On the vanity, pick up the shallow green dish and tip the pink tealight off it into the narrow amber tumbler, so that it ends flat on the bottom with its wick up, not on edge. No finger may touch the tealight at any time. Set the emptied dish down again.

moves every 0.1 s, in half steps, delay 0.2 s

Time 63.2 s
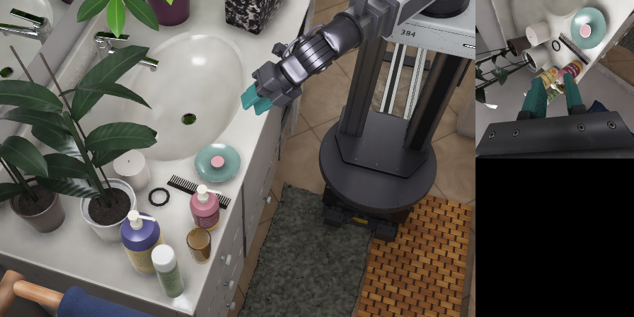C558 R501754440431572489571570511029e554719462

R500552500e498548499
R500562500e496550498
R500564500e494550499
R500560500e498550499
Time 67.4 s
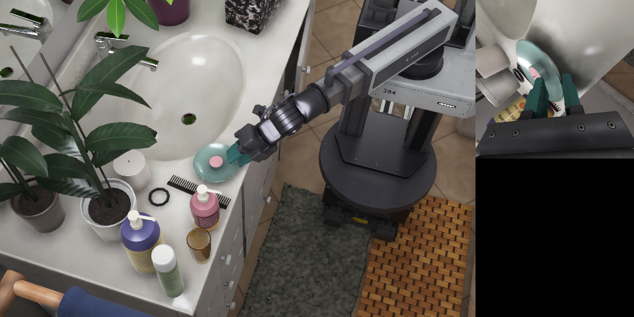C558 R491811441432573489572569511011e544775462

hold
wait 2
R500502500501500498500
hold
hold
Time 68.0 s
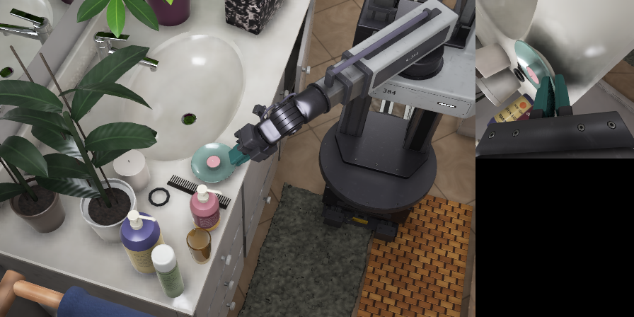C558 R491810441432572489571569511006e544775462

hold
R500496500
R500486500e498484499
R500474500e498472499
R500460500e500462500
R500450500e503454499
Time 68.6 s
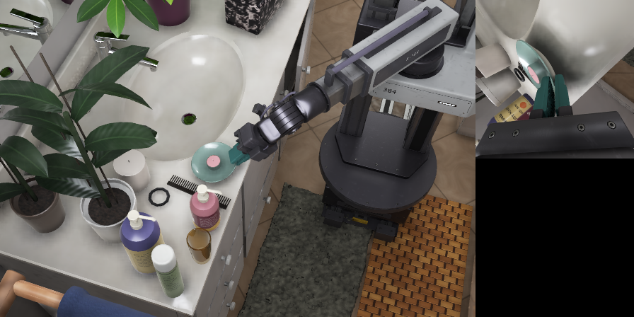C558 R491808441433573489572568511006e543773462

R500438500e506450501
R500434500e508450502
R500438500e506450501
R500438500501500498500e504450500
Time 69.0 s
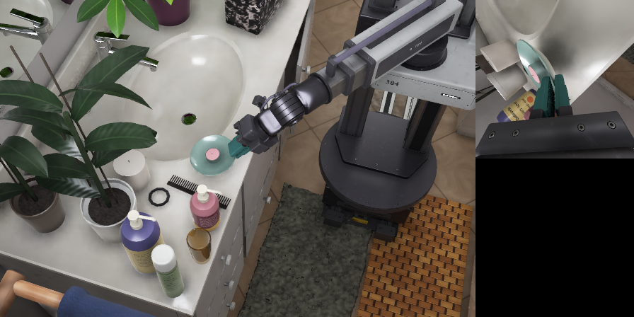C558 R491798441432572489571569511006e544763462

R500442500e503450499
R502438501e504450500
R500440500e502450501
R500440500e502450501
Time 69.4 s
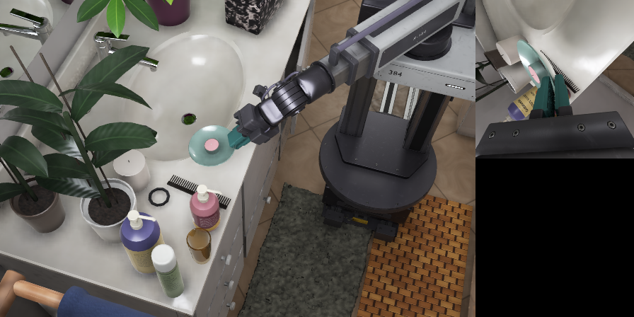C558 R491788441431572489571570511006e544753462

R500442500e500450500
R500442500e502450501
R500440500e502450501
R500440500e502450501
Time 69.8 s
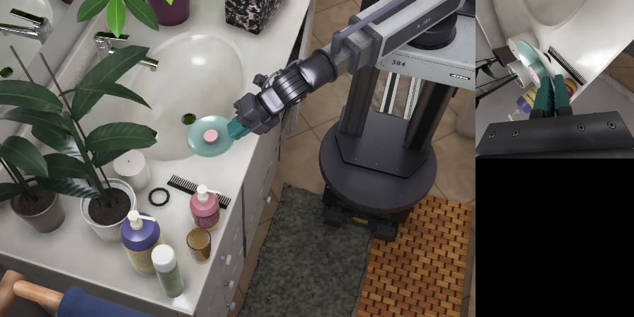C558 R491777441431572489571570511006e544743462

R500442500e502450501
R500442500e502450501
R500440500e502450501
R500444500e500450500
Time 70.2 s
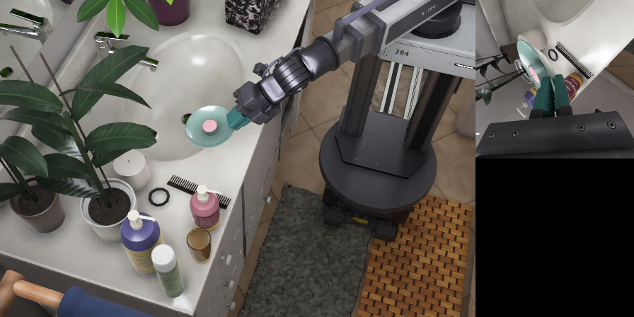C558 R491767441431572489571570511006e544733462

R500454500e496450500
R500466500e496462500
R500482500e497480501
hold
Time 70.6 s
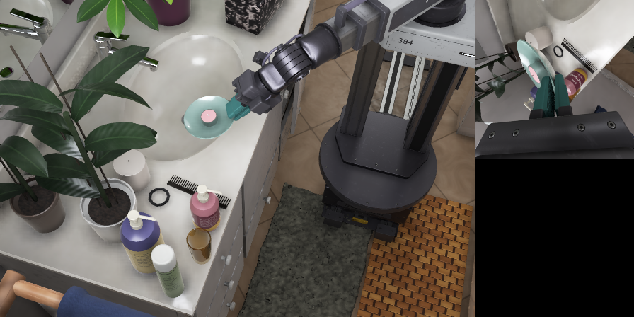C558 R491759441432573489572569511006e544724461

hold
R516500500497500501500
R534498496496502500500
R567498486496504500500
R590498474
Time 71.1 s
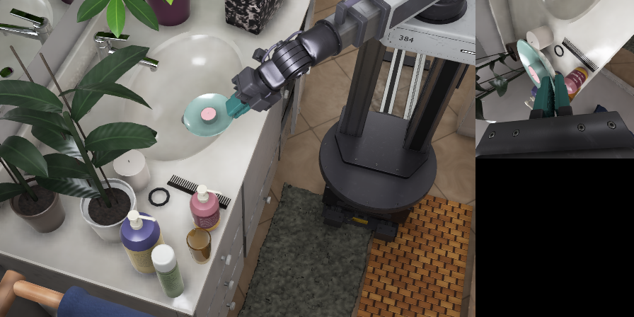C558 R492759441432573489572569511006e546723462

R604500456500504500500
R602500439500504500500
R589500421500506500500
R577500405498506499500
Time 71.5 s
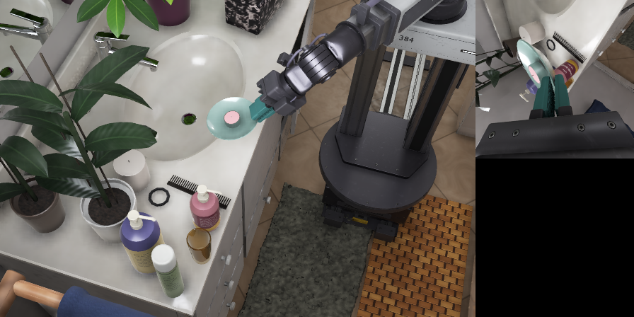C558 R509758435432572490572569508006e562723457

R557500392498506499500
R536502383499506497500
R514512378501504489500
R496522382503504479500
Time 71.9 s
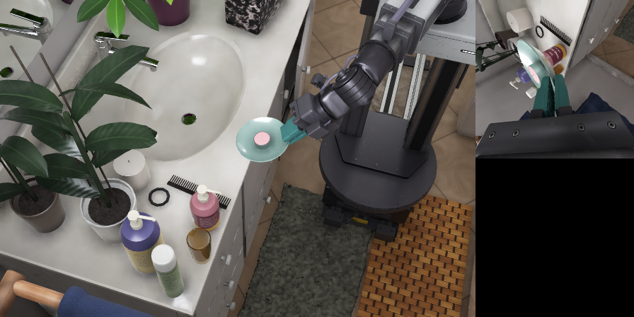C558 R523758417432572492572569504006e570723439

R480532395501504469500
R470536409500504462500
R462538427501504460500
R458534439502502458500
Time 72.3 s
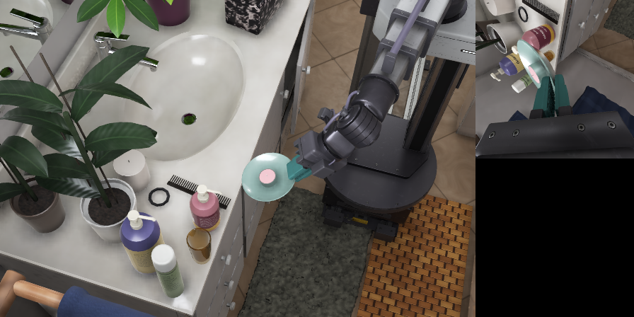C558 R522763396443582495582557503006e560723418

R454528450501502457500
R453522456501502457500
R451516464501502457500
R451514469501502460500
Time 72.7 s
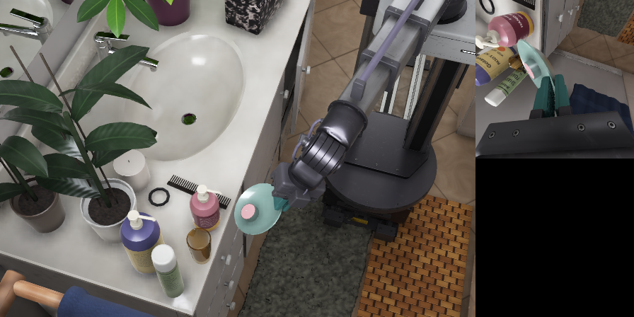C558 R514769384469595497595531501006e540723405

R450508475501502460500
R452504479500502459500
R456498485500502459500
R462494491500500462500
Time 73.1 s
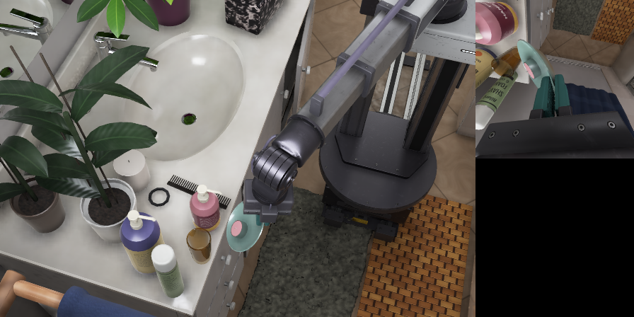C558 R503772378500600498600500500006e519723398

R471494495500500470500
R480494498500500479500
hold
R497498501
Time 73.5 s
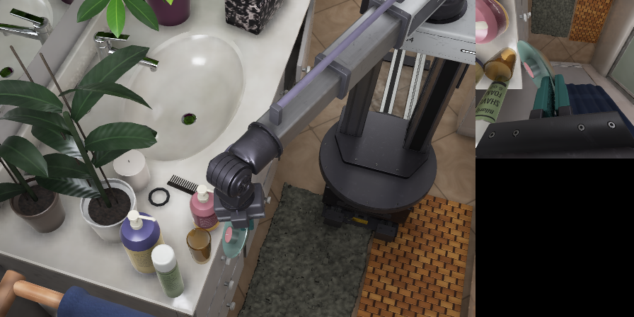C558 R497771376521598498598479500006e504723396

hold
hold
R500500500
hold
R500502500
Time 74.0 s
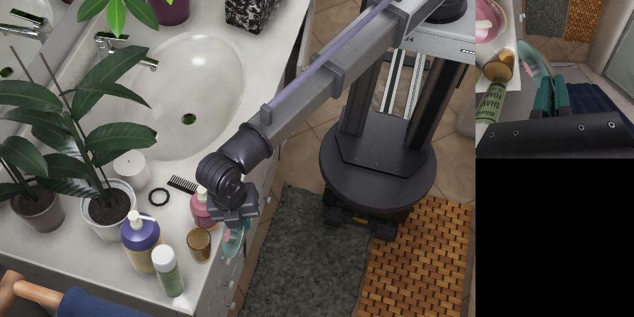C558 R497770376522597498597478500006e503723396

R500504500
hold
hold
hold
R492498502499500497500
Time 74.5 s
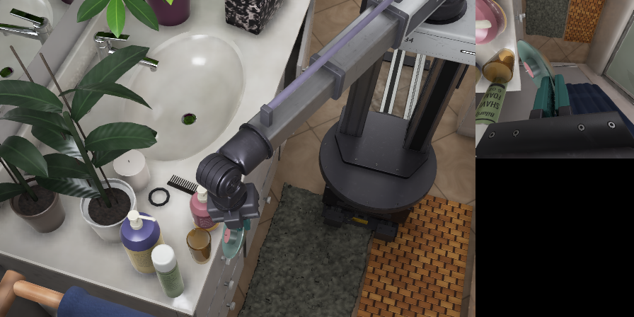C558 R497771376522597498597478500006e503723396

R484498505498498495500
R478498506497498494500
R481498506497498494500
R486498504
R490498501497500496500
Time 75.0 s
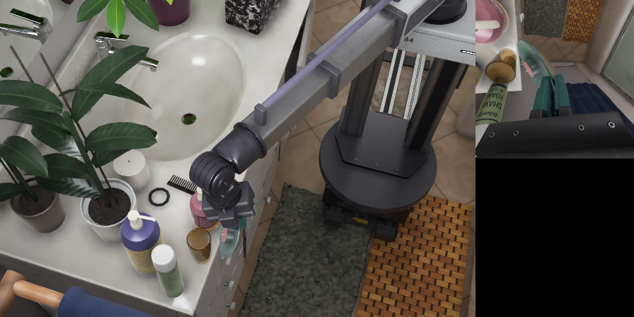C558 R494770377526597497597474501006e499723397

hold
hold
hold
R488494500502500488500
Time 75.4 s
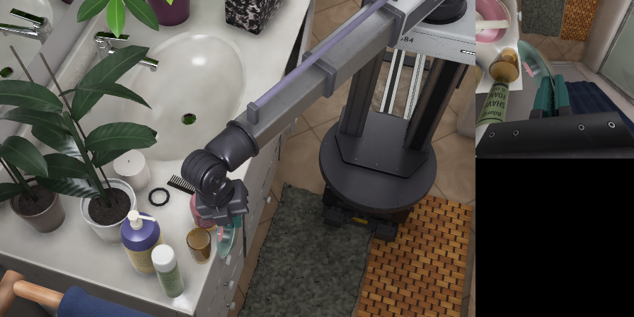C558 R492770378528596496596472502006e497723397

R477486501503500474500
R468480501502500467500
R470478500501500469500
R481484501500500479500
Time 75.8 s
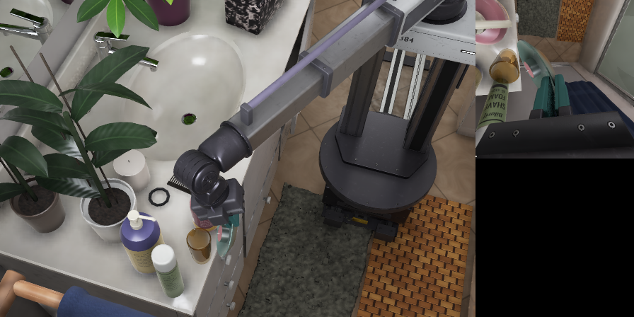C558 R490769378537593497593463501006e488723396

R491492500500500491500
hold
hold
hold
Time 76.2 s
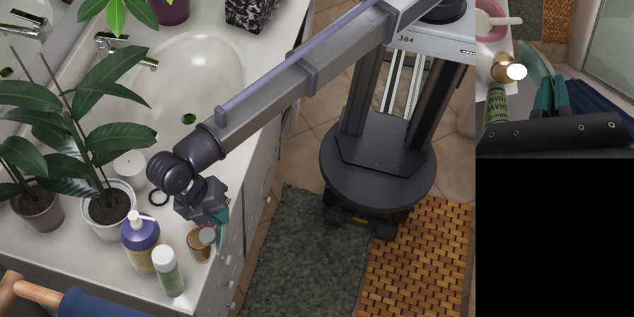C558 R486766378548588497588452501006e482723396

hold
R506504501500500504500
R514508503500500512500
R530516507500500521500
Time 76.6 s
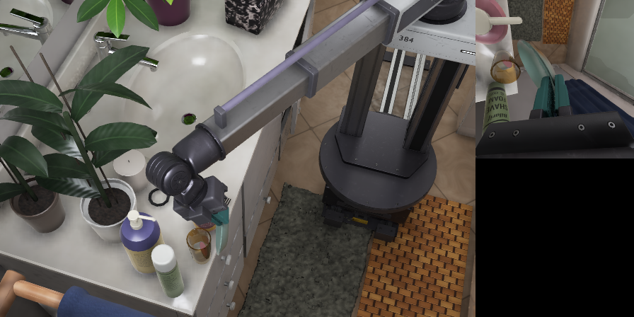C558 R487766378547588497588453501006e482723396

R544520511500500530500
R558522518500498537500
R565520527500498541500
R570516531500498541500
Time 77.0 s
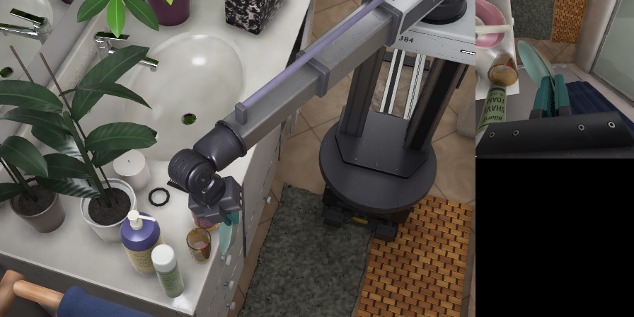C558 R494770380531595497595469501006e497723398

R571512537499498540500
R571506541499498540500
R568502546499498540500
R564496551499498540500
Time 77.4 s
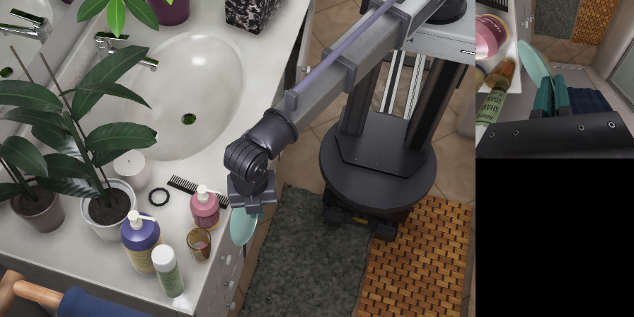C558 R509772387501600497600499503006e522724407

R557492554499498540500
R552488560499498540500
R545484563499498540500
R538480568499496540500
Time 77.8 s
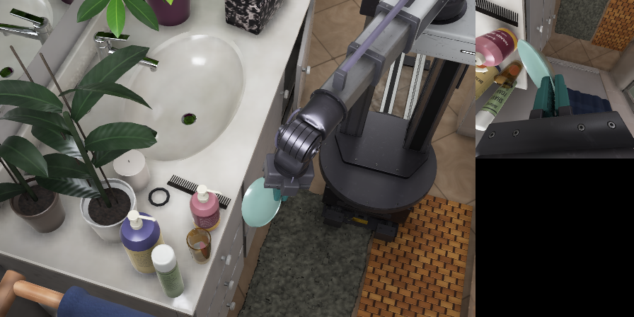C558 R520770398474597496597526504006e545723419

R530474574499496540500
R518470580497496539500
R504466584497496539500
R484462592497496539500
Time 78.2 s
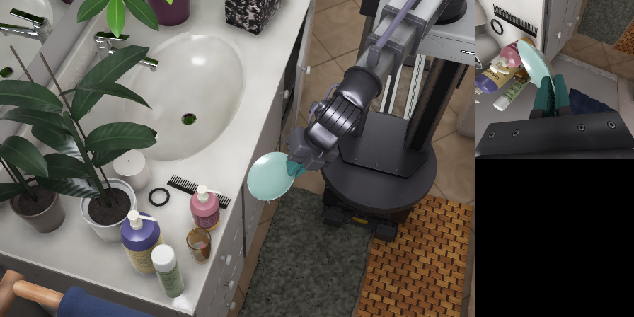C558 R525766411452588493588548506006e562724434

R467460594498496538500
R445464593498496533500
R426470585497496526500
R410480569498496517500
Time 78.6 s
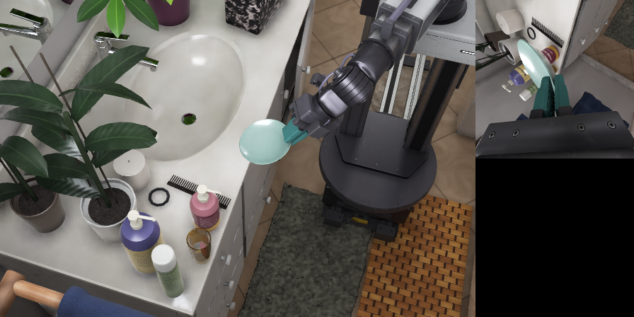C558 R519759428433574490573568507006e568724453

R399488556500496509500
R399494538
R409498525502498501500
R431498514
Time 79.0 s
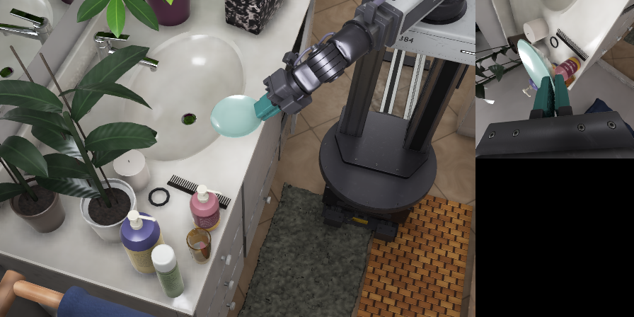C558 R500757440428568487568573508006e556723462

R455500507
R478500502
hold
R498500499499500502500
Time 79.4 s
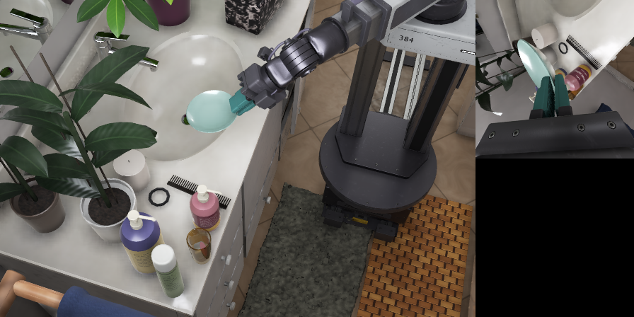C558 R492757442428568487568573509006e547723463

hold
hold
R500502500
R500508500e500508500
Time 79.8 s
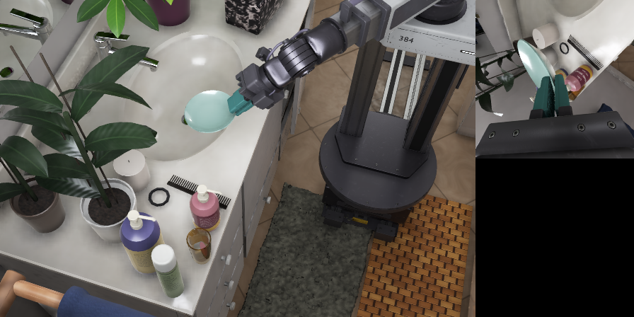C558 R492757442428568487567573509006e547724463

R500520500e500520500
R500532500e500532500
R500544500e500542500
R500554500e497548501
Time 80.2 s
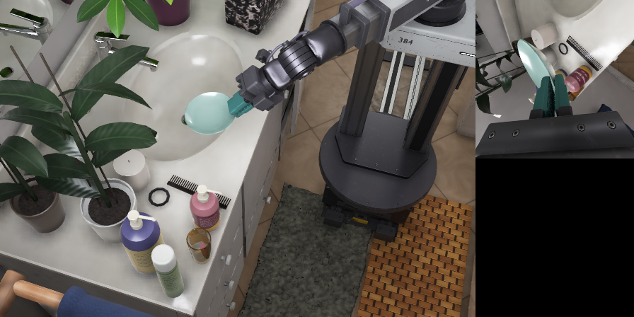C558 R492761442428568487567573509006e547727463

R500564500e496550500
R500562500e496550500
R500560500e498550499
R502558501e500550500
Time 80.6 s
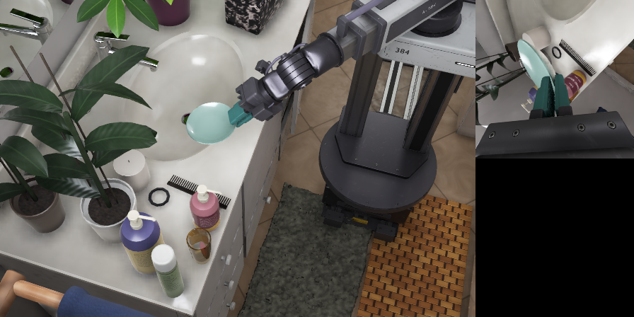C558 R492772442429569487569572509006e546737463

R500560500e500550500
R500558500e500550500
R500558500e500550500
R500556500e502550501
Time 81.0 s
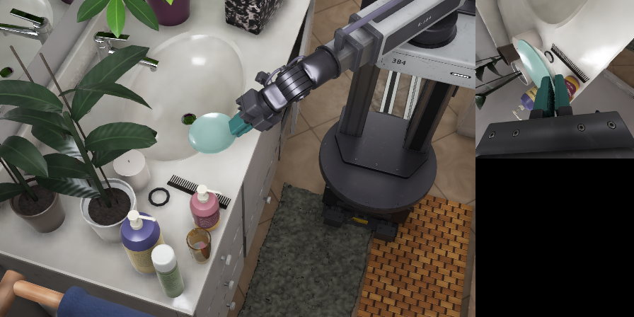C558 R492782442429569487569572509006e546747463

R500558500e500550500
R500558500e500550500
R502558501e500550500
R502558501e500550500
